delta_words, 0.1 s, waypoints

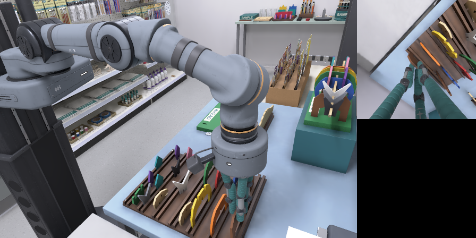R 90 450 367, 3 100 -1, -85 3 52, 11. Base. Camera 1342, -5 49 87, 100 9 0

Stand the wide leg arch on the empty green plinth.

R up 17 tipaway 0 close 11
